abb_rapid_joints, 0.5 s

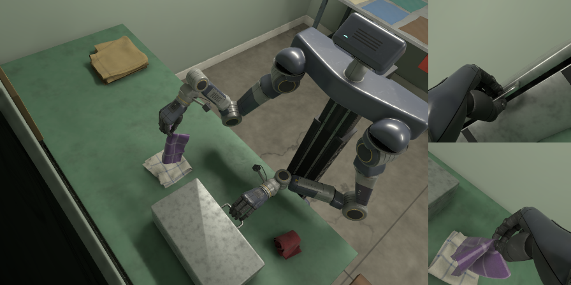R joints 40 40 -14 103 26 -102 -12, 510 -367 1062, 7 0 -100, 100 -1 7, 0, tips 14 47 122, 22 57 126, 4 56 124, -13 52 122, -27 54 110. L joints 70 13 -127 96 -77 -55 90, 484 8 929, 76 -3 -65, -65 3 -76, 0, tips 16 -43 122, 20 -57 124, 4 -56 125, -12 -59 121, -28 -59 109. Torso joints 637. Base. Camera 935 265 2041, -44 -40 -80, -77 63 10
T_ROB_R: MoveAbsJ [40.2,40.2,-13.5,103.0,26.0,-101.5,-11.6], vmax, fine, tool0;
T_ROB_R: g_MoveTo 0.0;
T_ROB_R: Set_thumb [14.4,46.8,121.7];
T_ROB_R: Set_index [21.8,57.4,125.5];
T_ROB_R: Set_middle [3.9,55.7,124.4];
T_ROB_R: Set_ring [-12.7,51.8,122.0];
T_ROB_R: Set_little [-27.2,54.0,109.6];
T_ROB_L: MoveAbsJ [69.8,12.9,-127.0,96.2,-76.9,-55.0,89.6], vmax, fine, tool0;
T_ROB_L: g_MoveTo 0.0;
T_ROB_L: Set_thumb [16.0,-43.4,121.7];
T_ROB_L: Set_index [19.9,-57.1,124.4];
T_ROB_L: Set_middle [4.3,-56.2,124.6];
T_ROB_L: Set_ring [-12.2,-59.5,121.4];
T_ROB_L: Set_little [-27.7,-58.7,109.1];
Set_torso [636.5];
Set_base [0.0,0.0,0.0];

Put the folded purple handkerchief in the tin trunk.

T_ROB_R: MoveAbsJ [40.3,40.1,-13.5,103.3,26.1,-101.7,-11.6], vmax, fine, tool0;
T_ROB_R: Set_thumb [18.3,67.9,110.8];
T_ROB_R: Set_index [20.4,41.6,119.3];
T_ROB_R: Set_middle [4.4,50.1,122.0];
T_ROB_R: Set_ring [-12.7,51.7,122.1];
T_ROB_R: Set_little [-27.0,54.0,109.6];
T_ROB_L: MoveAbsJ [69.7,12.7,-126.9,99.6,-74.2,-55.8,85.6], vmax, fine, tool0;
T_ROB_L: Set_thumb [18.7,-63.0,112.4];
T_ROB_L: Set_index [19.7,-44.1,119.2];
T_ROB_L: Set_middle [4.7,-50.5,121.7];
T_ROB_L: Set_ring [-11.7,-55.6,119.9];
T_ROB_L: Set_little [-27.1,-57.1,108.6];
Set_base [-0.1,0.0,0.0];
